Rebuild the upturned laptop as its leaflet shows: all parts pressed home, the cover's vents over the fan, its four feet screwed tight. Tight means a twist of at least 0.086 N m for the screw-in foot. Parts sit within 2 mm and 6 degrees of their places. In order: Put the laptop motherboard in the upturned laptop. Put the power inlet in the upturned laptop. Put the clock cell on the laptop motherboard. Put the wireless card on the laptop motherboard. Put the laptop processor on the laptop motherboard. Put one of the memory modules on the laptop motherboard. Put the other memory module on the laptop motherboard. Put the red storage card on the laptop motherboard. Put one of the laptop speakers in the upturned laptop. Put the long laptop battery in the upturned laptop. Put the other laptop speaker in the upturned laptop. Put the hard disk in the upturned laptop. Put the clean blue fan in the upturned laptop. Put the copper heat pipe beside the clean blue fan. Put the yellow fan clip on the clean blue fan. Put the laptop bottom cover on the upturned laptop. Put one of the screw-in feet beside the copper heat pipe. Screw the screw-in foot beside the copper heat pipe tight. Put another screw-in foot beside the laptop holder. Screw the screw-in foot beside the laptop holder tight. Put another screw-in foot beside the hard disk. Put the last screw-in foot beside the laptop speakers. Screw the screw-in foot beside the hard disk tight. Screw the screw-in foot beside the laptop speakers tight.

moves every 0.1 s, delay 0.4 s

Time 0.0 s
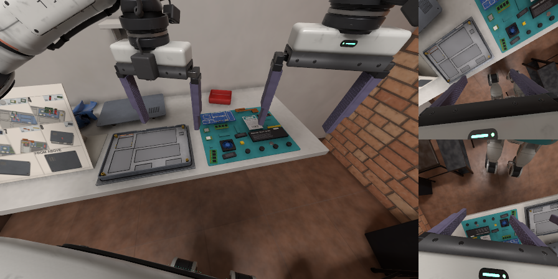C547 R547553312500600500402500518128e604519275 L476560321500600500598500482128e408520305 E510547

hold
B501500503
B502500511
B503500522
L499500500 B505500533
R499500500 B507500543
R499500501 B509501552
B510501560
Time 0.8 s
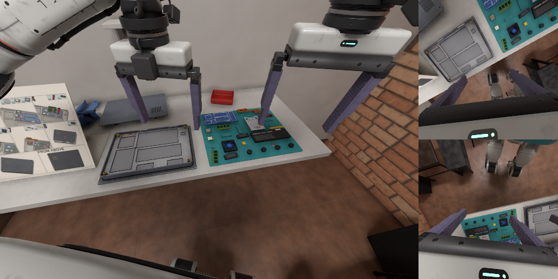C547 R547553312500600500402500518128e604519274 L476560321500600500598500482128e408520306 E510547

L499500500 B511501567
R499500500 L499500500 B512500572
B513500575
B513501577
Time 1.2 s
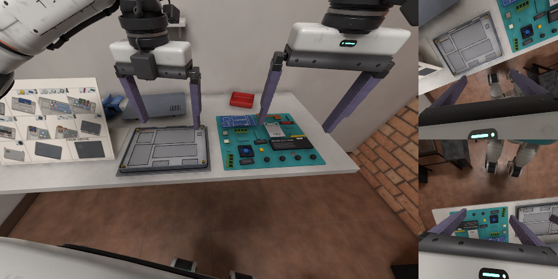C547 R547553312500600500402500518128e605519272 L476560321500600500598500482128e410520307 E510547

B513501578
B512501577
B512501573
B511501569
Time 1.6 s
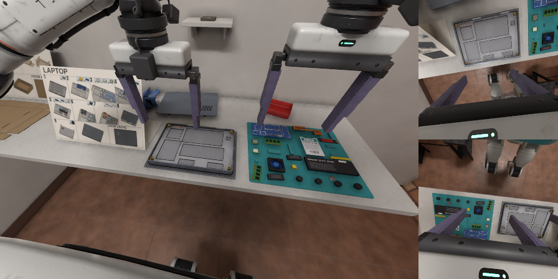C547 R547553312500600500402500518128e605518272 L476560321500600500598500482128e410521307 E510547

B510501563
B509501556
B508500547
R501500500 B507500538
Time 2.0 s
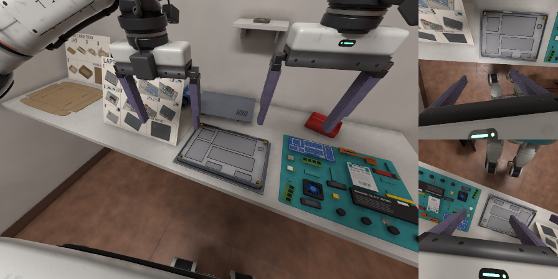C547 R547553312500600500402500518128e605518272 L476560321500600500598500482128e410521307 E510547

L501500500 B505500528
R501500499 B503500517
R501500499 L501500500
hold
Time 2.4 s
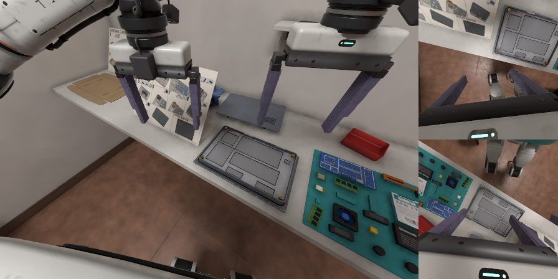C547 R547553312500600500402500518128e605518274 L476560321500600500598500482128e409521306 E510547

hold
L500500500
hold
hold
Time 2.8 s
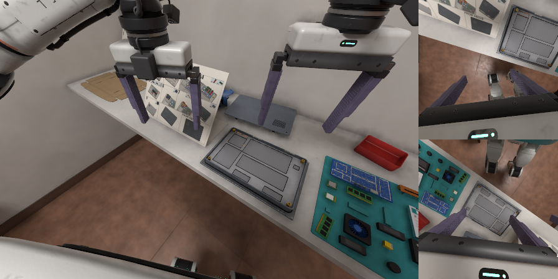C547 R547553312500600500402500518128e604519276 L476560321500600500598500482128e408521305 E510547

E497500
E479500
E448501
E416501
E396501
E395501
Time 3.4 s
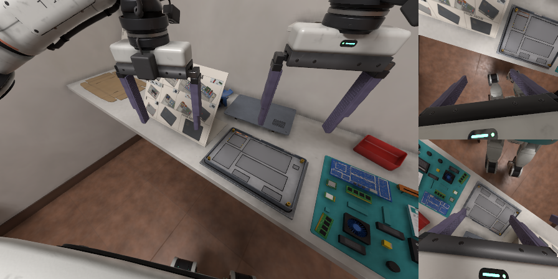C547 R547553312500600500402500518128e604519276 L476560321500600500598500482128e408520305 E510547

E414501
E447500
hold
hold
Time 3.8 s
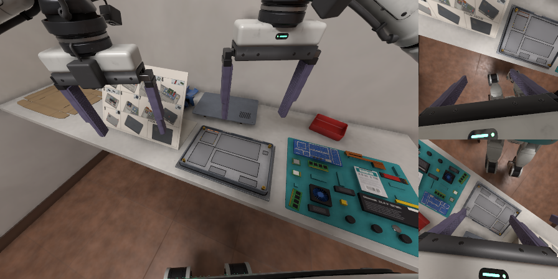C547 R521553322500600500401500488128e586519304 L450560310500600500599500512128e390520275 E493547

hold
hold
hold
hold
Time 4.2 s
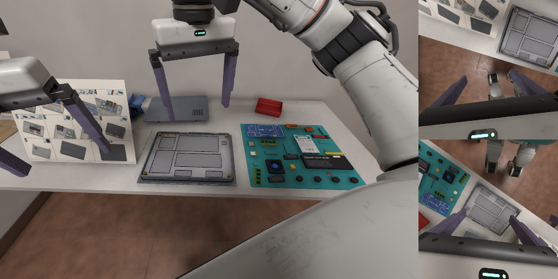C547 R494553324500600500408500460128e561518326 L429560292500600500592500540128e382520241 E476547

R512516506500504500460e519499498 L490504488500496500500e491495482
R524532512500509500460e539497495 L479508475500492500500e484491464
R532542515500512500460e547500493 L472509466500489500500e481490449
R535546516500514500460e544511493 L469510461500487500500e483496445
R534550517500514500460e540522493 L468512459500487500500e485508445
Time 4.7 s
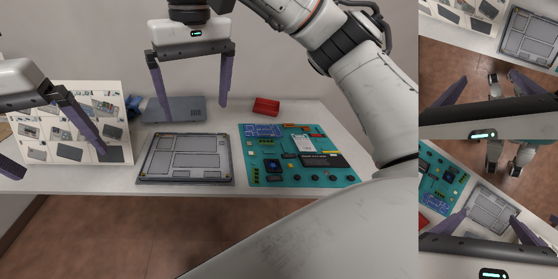C547 R493554324500600500408500460128e560518326 L428560291500600500591500541128e382520240 E476547

R532553516500514500460e535525492 L467512459499487500500e488515447
R527556513500514500461e529525492 L467512460499487500500
R522557511500513500500e521524493 L468512461499487500500
R514552507500510500500e514523495 L472510466499489500500
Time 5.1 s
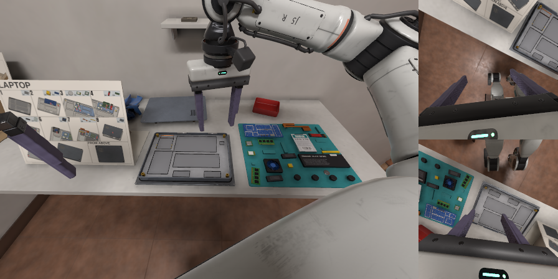C547 R507573331500600500402500478068e578520324 L416565276500600501582499557128e374517220 E476547

R507542504500506500500e507520498 L478507473499492500500
R503524502 L488504485499496501500
R501508501501501500500 L496501495
hold
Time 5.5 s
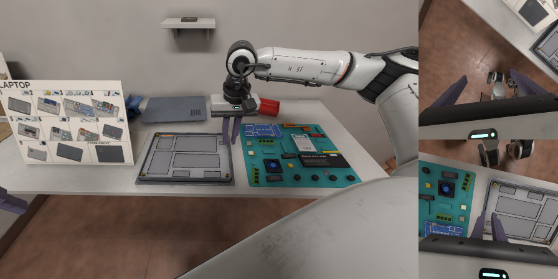C547 R518597336500600500400500498018e591531321 L402570259501600501570499572128e371525196 E476547

hold
R500499500
hold
hold
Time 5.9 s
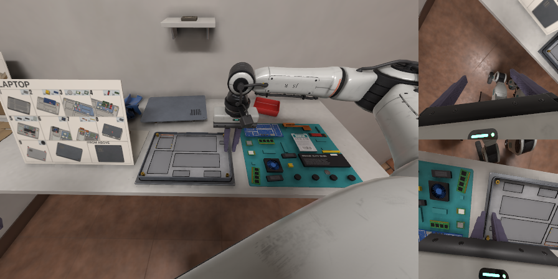C547 R520606337500600500400500502018e593536320 L397571253500600500566500575128e372528187 E476547

hold
R500506500
R500511499
R500513499
R499511500
R500507500
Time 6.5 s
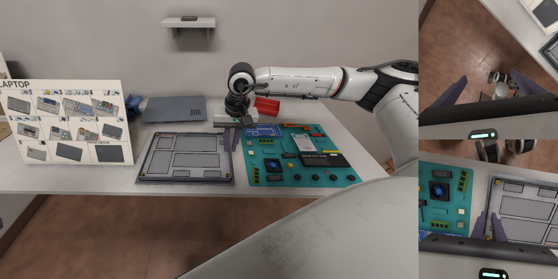C547 R520606337500600500400500502018e593536320 L397571253500600500566500575128e371528187 E476547

R500504500
hold
hold
hold
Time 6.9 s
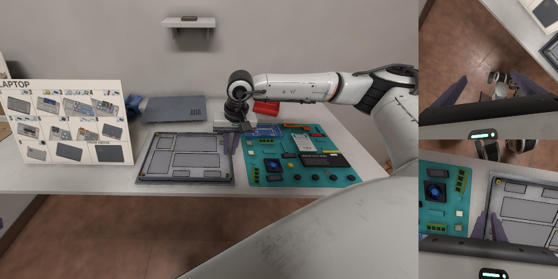C547 R519611337500600500400500502018e593538320 L397571253500600500566500575128e371528187 E476547

R500500500500500500482
hold
hold
hold
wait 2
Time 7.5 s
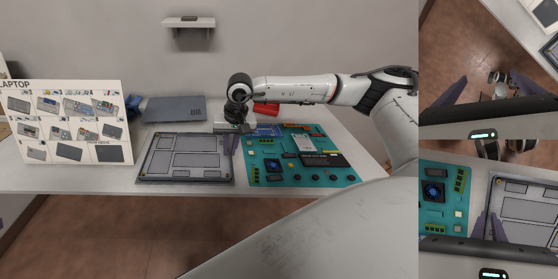C547 R519612337500600500400500502018e593538320 L397571253500600500566500575128e371528187 E476547

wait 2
R501500500
R503500500
R505500500
R507500500
hold
R507500500
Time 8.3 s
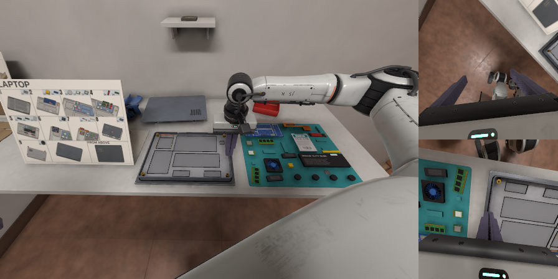C547 R519612337500600500400500502003e593538320 L397571253500600500566500575128e372528187 E476547

hold
R508500500 L501500500
hold
R510500500
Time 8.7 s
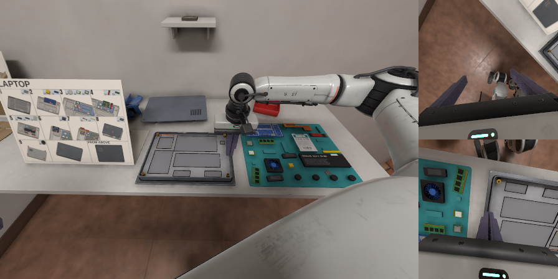C547 R520612337498600500400498502003e594538319 L397571253500600500566500575128e372528187 E476547

R512500500
R515500500
R517500500
hold
R518500500
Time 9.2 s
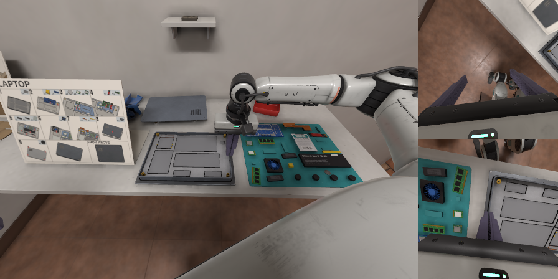C547 R520612337497600500400497501003e595538319 L398571253500600500566500575128e372528187 E476547

hold
hold
R512500500
R507500500
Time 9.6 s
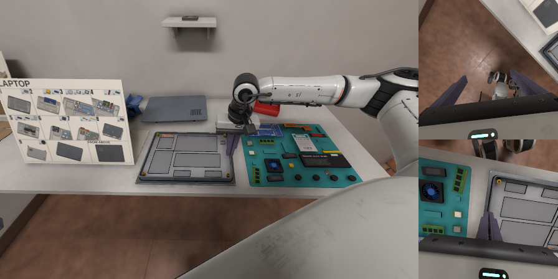C547 R520612337495600500400495501003e597539318 L398571253500600500566500575128e372528187 E476547

R503500500
R501500500
R501500500
hold
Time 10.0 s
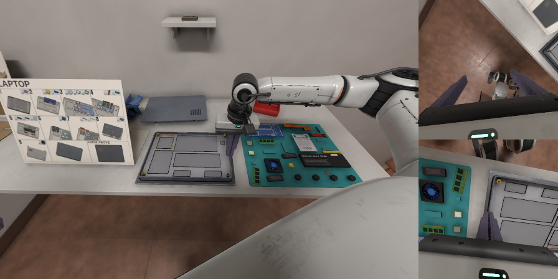C547 R520612337497600500400497501003e596539318 L398571253500600500566500575128e372528187 E476547

hold
R500500500500500500514
R500500500500500500513
hold
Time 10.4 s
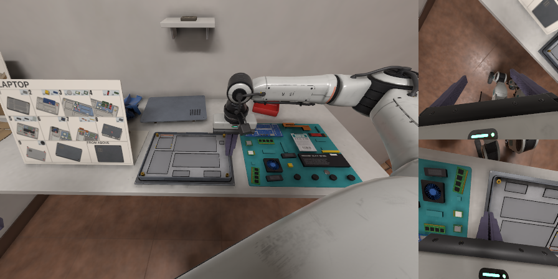C547 R519612337500600500400500501003e593539320 L397571253500600500566500575128e372528187 E476547

hold
hold
hold
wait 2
R500494500
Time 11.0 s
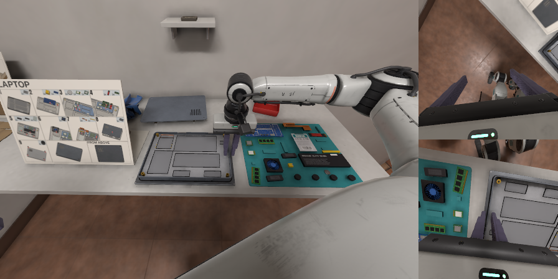C547 R519612337500600500400500502017e593539320 L397571253500600500566500575128e371528187 E476547

R500485500
R500483500
R500491500
hold
hold
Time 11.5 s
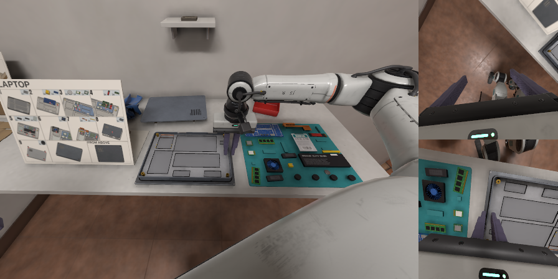C547 R519610337500600500400500501016e593538320 L397571253500600500566500575128e371528187 E476547

R511494506499504500510
R523489512500511500500
R534491518500524500500
R542497522500536500500
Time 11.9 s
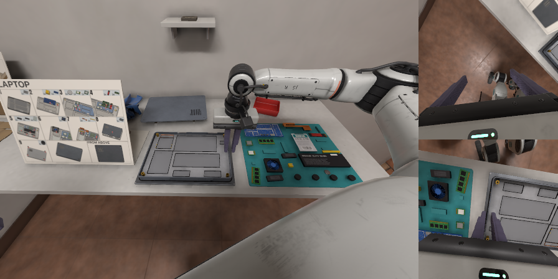C547 R519606337500600500400500501016e593537320 L397571253500600500566500575128e371528187 E476547

R546499525500542500500e527497482
R548500525500545500500e523496482
R549500526500546499500
R549501526500545499500
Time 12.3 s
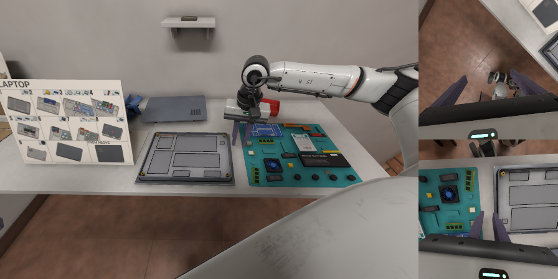C547 R531603343500600500404500528026e599536316 L397571253500600500566500575128e371528187 E476547

R548501525501544500500
R546503524501542500500
R537509519500533499500
R525514513500522499500
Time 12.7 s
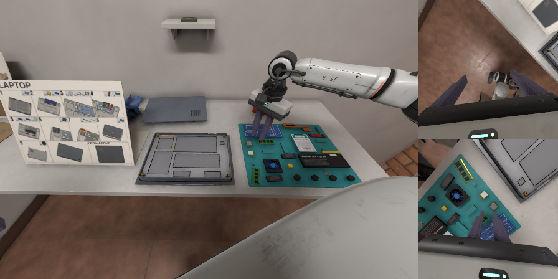C547 R552604354500600500443500582026e610536308 L397572253500600500566500575128e371528187 E476547

R512511507501510499500
R504504502501503500500
hold
hold
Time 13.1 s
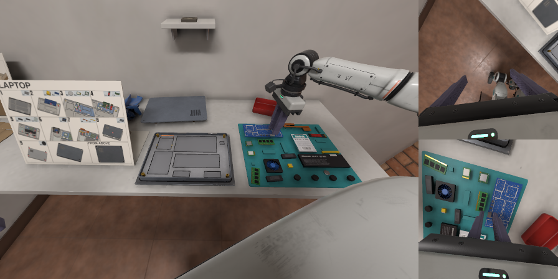C547 R570607363500600499496501600026e615537303 L397572253500600500566500575128e371528187 E476547

hold
hold
hold
hold
hold
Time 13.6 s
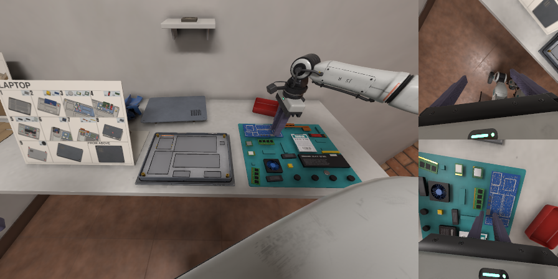C547 R572609364500600500502500600026e615537303 L397572253500600500566500575128e372528187 E476547

R499503500
R498506499
R498510499
R499512499
R500510500
R500506500
hold
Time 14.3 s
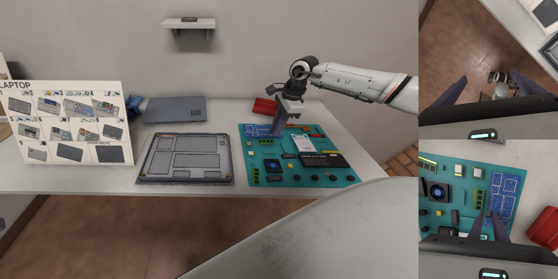C547 R571610364500600500502500600026e615537303 L397572253500600500566500575128e372528187 E476547

R500501500
hold
hold
R500500500499500500482
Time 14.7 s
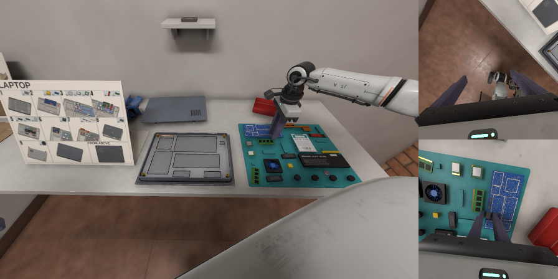C547 R571614364500600500502500600026e615538303 L397572253500600500566500575128e371528187 E476547

hold
R500499500500500500500
hold
hold
R500500500
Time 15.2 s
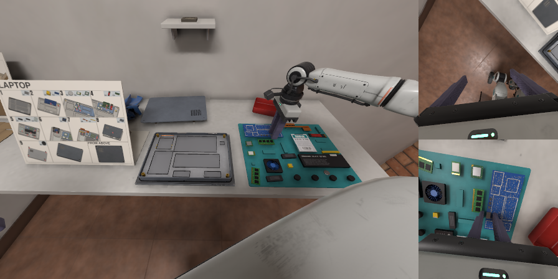C547 R571614364500600500502500600026e615538303 L397572253500600500566500575128e371528187 E476547

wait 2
R500494500
R498486500
R488478497
R475474493
R460481489
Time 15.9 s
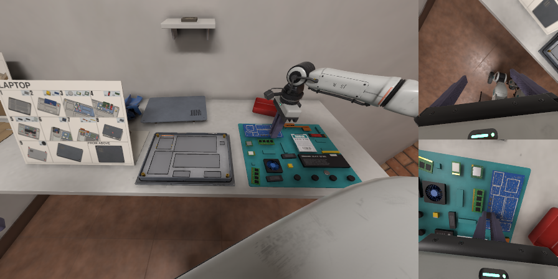C547 R571614364500600500502500600012e615538303 L397572253500600500566500575128e371528187 E476547

R448491485e482496518
R442497483e478497521
R441499484e473498522
R442500483e469500523
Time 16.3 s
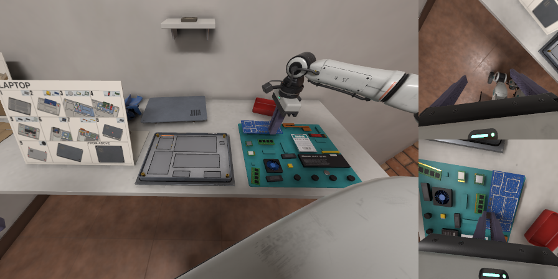C547 R566606362500600500502500600012e614537304 L397572253500600500566500575128e371528187 E476547

R442499483e466499522
R443500483e463500521
R442500483e460500519
R443501483
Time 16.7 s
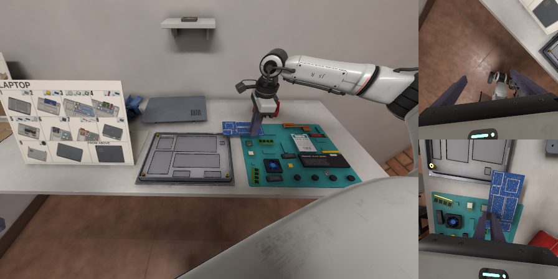C547 R542604356501600500502500600012e604536313 L397572253500600500566500575128e371528187 E476547

R445502484
R455507487
R468512491
R484515496
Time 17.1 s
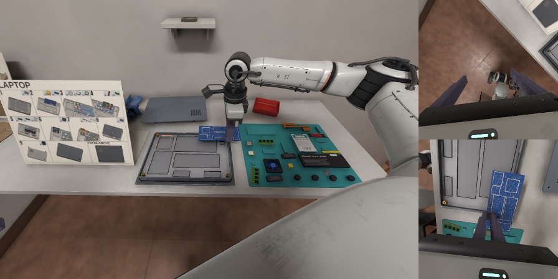C547 R516604348501600500502500600012e587536323 L397571253500600500566500575128e371528187 E476547

R496514499
R500508500
hold
hold
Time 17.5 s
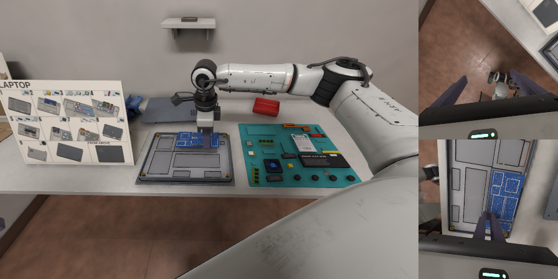C547 R497607342501600500502500600012e570537327 L397571253500600500566500575128e372528187 E476547

hold
hold
hold
hold
R500500501
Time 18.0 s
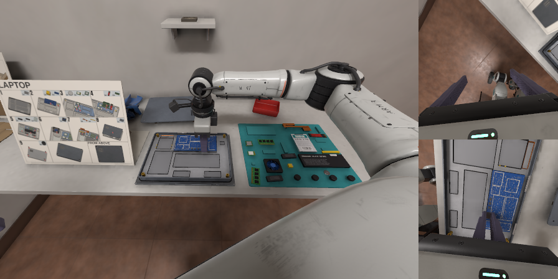C547 R496611342500600500502500600012e569539327 L397571253500600500566500575128e372528187 E476547

R500502501
R500503500
R500503500
R499503500
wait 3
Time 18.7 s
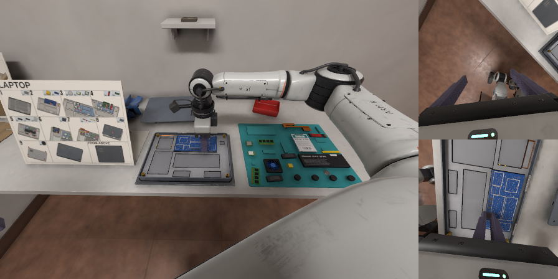C547 R496612342500600500502500600012e569540327 L397571253500600500566500575128e372528187 E476547

R500500500500500500514
R500500500500500500504
hold
hold
hold
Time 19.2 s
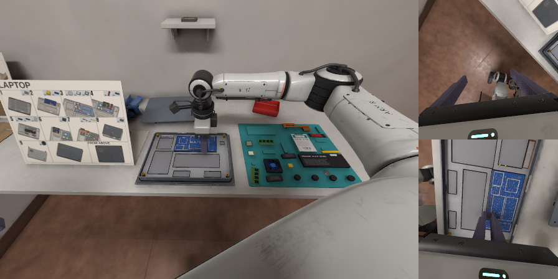C547 R495612342500600500502500600012e569540327 L397571253500600500566500575128e371528187 E476547

hold
hold
hold
R500491500
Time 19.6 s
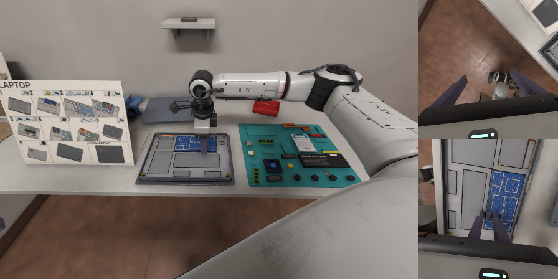C547 R495612342500600500502500600017e569540327 L397571253500600500566500575128e372528187 E476547

R500484500
R500488500
hold
hold
R516492497500500500512
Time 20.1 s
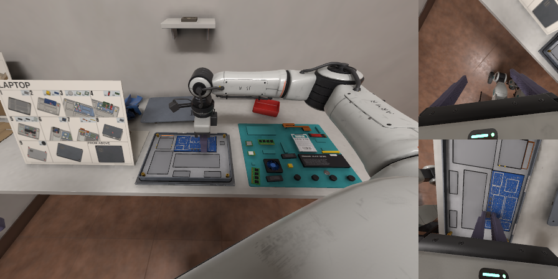C547 R495610342500600500502500600016e569540327 L397571253500600500566500575128e371528187 E476547

R534486493
R548489490
R556497488
R560500487
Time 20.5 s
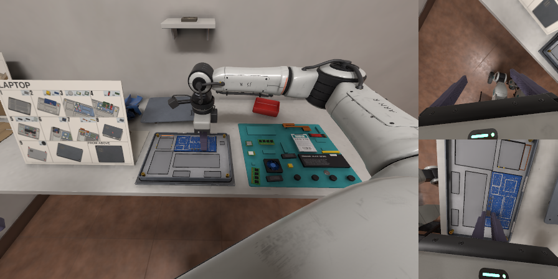C547 R496608342500600500501500600016e569538327 L397572253500600500566500575128e372528187 E476547

R561500487499501499500e555497470
R561500487e551496466
R561500487
R561501487
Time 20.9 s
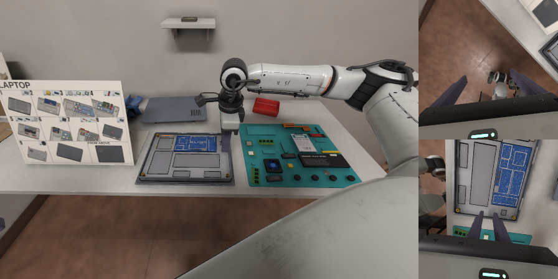C547 R518604337499600500501500600028e589537322 L397571253500600500566500575128e372528187 E476547

R561501487500501499500
R560501487
R557503487
R547512490
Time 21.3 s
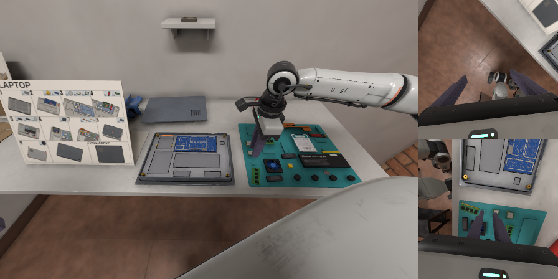C547 R545604332499600500502500600028e612536306 L397572253500600500566500575128e372528187 E476547

R533519493
R517513497
R505504499
hold
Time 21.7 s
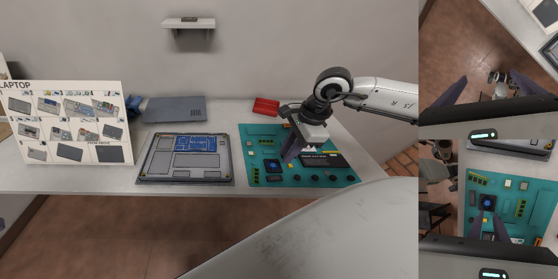C547 R570605326499600501503499600028e628536282 L397571253500600500566500575128e371528187 E476547

R500500500
hold
hold
hold
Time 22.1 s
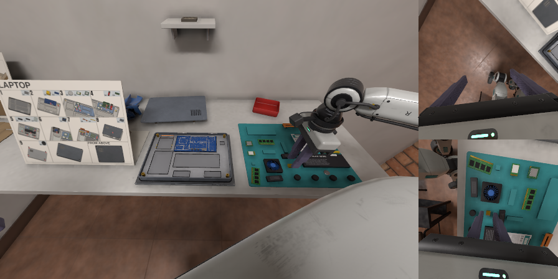C547 R576609325500600500503500600028e632535274 L397571253500600500566500575128e372528187 E476547

hold
R500508500500499500500
R500515500500498500500
R500514500
R500508500
R499504500
hold
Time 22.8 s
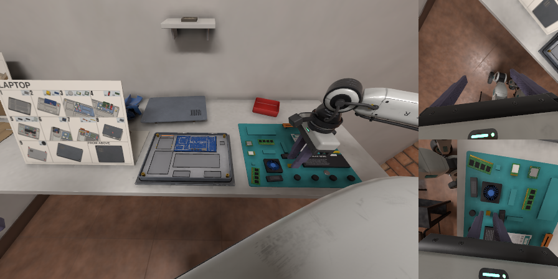C547 R576611325500600500503500600028e631535275 L397571253500600500566500575128e372528187 E476547

R500500500
hold
R500499500500500500482
hold
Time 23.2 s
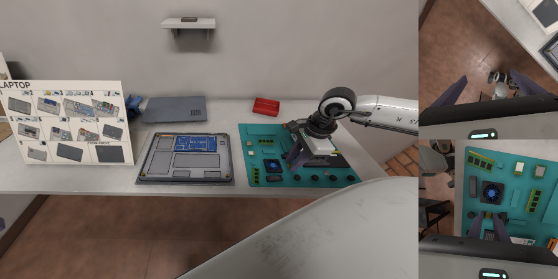C547 R576615325500600500501500600028e631535275 L397571253500600500566500575128e371528187 E476547

R500500500
hold
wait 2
R500500500500500500496
hold
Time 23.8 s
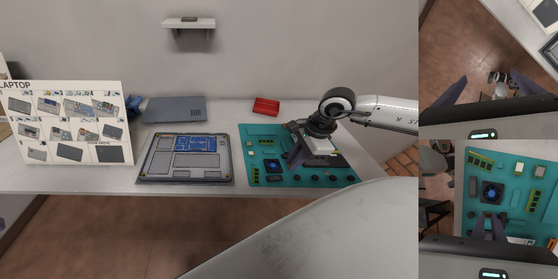C547 R576615325500600500501500600013e631535275 L397571253500600500566500575128e372528187 E476547

hold
R500492500
R498484501
R488477505
R476475511
R460482518
R448492522
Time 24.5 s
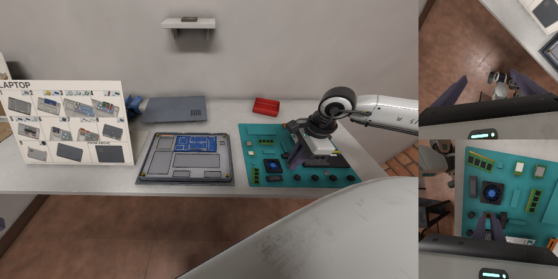C547 R576614325500600500501500600013e631535275 L397571253500600500566500575128e371528187 E476547

R443498524e464500556 Le500501500
R443500525
R443500525
R443501524
